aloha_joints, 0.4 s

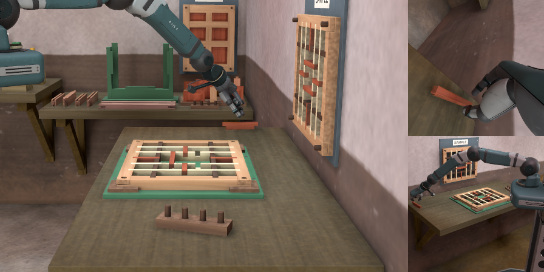R joints 8 76 55 2 -46, 830 -122 56, 24 -47 -85, 89 46 -1, 13, tips 15 27 124, 15 67 126, 6 43 74. Torso joints 717. Base. Camera -569 -1422 413, 67 71 -22, 73 -69 1
[0.139, 1.329, 0.954, 0.036, -0.807, 0.14, 0.015, 0.027, 0.124, 0.015, 0.067, 0.126, 0.006, 0.043, 0.074, 0.717, 0.000, 0.000, 0.000]

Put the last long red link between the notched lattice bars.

[0.139, 1.344, 0.942, 0.030, -0.806, 0.14, 0.015, 0.028, 0.125, 0.015, 0.067, 0.126, 0.006, 0.044, 0.074, 0.717, 0.000, 0.000, 0.000]
